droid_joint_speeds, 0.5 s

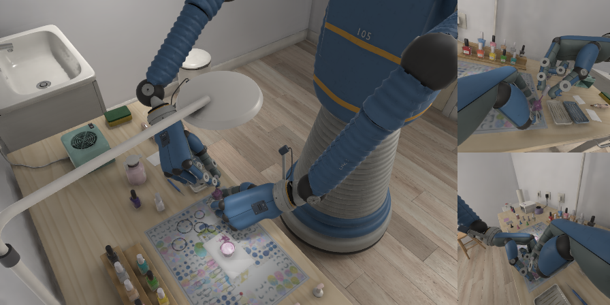R joints 93 3 27 42 31 -56 -55, 777 32 115, -48 43 -77, 67 74 0, 0, tips 27 57 198, 30 91 200, 11 71 102, -18 68 90. L joints 99 11 15 86 -51 38 63, 772 48 26, 5 -77 -64, -100 -7 0, 11, tips 28 -48 197, 29 -97 200, 11 -72 101, -19 -69 90. Torso joints 281. Camera 1138 621 932, -40 -57 -72, -81 59 -1

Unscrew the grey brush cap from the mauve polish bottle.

[0.05, 0.01, 0.00, 0.06, 0.00, 0.02, 0.01, 1.00, 0.000, 0.000, 0.000, 0.000, 0.000, 0.000, 0.000, 0.000, 0.000, 0.000, 0.000, 0.000, 0.00, 0.00, 0.00, 0.00, 0.00, 0.00, 0.00, 1.00, 0.000, 0.000, 0.000, 0.000, 0.000, 0.000, 0.000, 0.000, 0.000, 0.000, 0.000, 0.000, 0.000]
